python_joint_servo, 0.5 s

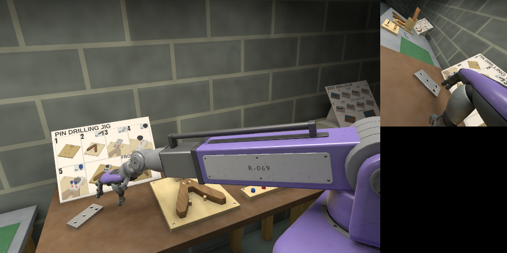R joints -20 79 91 13 -26 -20, 714 281 75, 27 9 -96, 83 49 28, 69, tips 15 6 122, 24 89 123, 6 89 123, -8 31 78, -18 32 70. Torso joints 707. Base. Camera -18 479 541, 74 -60 -31, -64 -76 -7
arm.servo_j([-0.353, 1.377, 0.091, 0.229, -0.462, -0.352])
arm.gripper.move(0.069)
arm.move_thumb(0.015, 0.006, 0.122)
arm.move_index(0.024, 0.089, 0.123)
arm.move_middle(0.006, 0.089, 0.123)
arm.move_ring(-0.008, 0.031, 0.078)
arm.move_little(-0.018, 0.032, 0.070)
torso.move(0.707)
base.move(0.000, 0.000, 0.000)

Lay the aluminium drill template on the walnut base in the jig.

arm.servo_j([-0.441, 1.421, 0.215, -0.028, -0.763, 0.036])
arm.move_ring(-0.009, 0.031, 0.077)
arm.move_little(-0.018, 0.033, 0.070)
